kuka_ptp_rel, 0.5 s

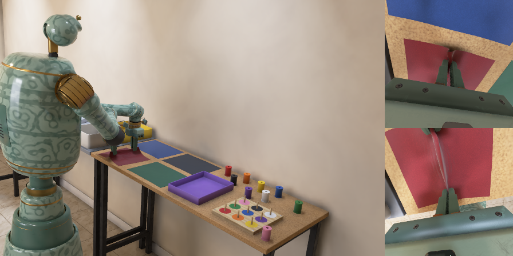R joints 47 -11 -71 73 61 -113 102, 414 119 21, 21 2 -98, 10 -100 0, 2. L joints 54 14 -53 67 80 -112 -100, 540 134 19, 0 -1 -100, 10 -99 1, 8. Torso joints 349. Base. Camera -526 -1636 754, 61 74 -28, 78 -62 8

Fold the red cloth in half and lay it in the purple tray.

R: PTP_REL {A1 2.87, A2 -0.73, A3 3.83, A4 7.00, A5 10.00, A6 -14.54, A7 8.72}
R: GRIP(4.4)
L: PTP_REL {A1 3.96, A2 2.36, A3 0.68, A4 7.50, A5 10.58, A6 -11.70, A7 10.13}
L: GRIP(4.7)
